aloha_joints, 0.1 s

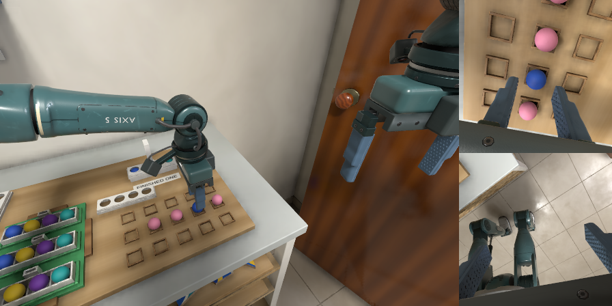R joints 129 65 -96 122 -60 106 -119, 323 -258 255, 0 0 -100, 0 -100 0, 110. L joints 104 13 -110 85 -74 75 -3, 482 24 66, 0 0 -100, 94 35 0, 41. Torso joints 355. Base. Camera 116 -10 449, 81 -10 -58, -12 -99 0
[1.814, 0.235, -1.926, 1.476, -1.297, 1.307, -0.055, 0.37, 2.246, 1.126, -1.667, 2.131, -1.042, 1.843, -2.077, 1.00, 0.355, 0.000, 0.000, 0.000]

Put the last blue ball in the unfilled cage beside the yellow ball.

[1.792, 0.233, -1.938, 1.471, -1.315, 1.286, -0.055, 0.37, 2.246, 1.126, -1.667, 2.130, -1.042, 1.843, -2.077, 1.00, 0.355, 0.000, 0.000, 0.000]
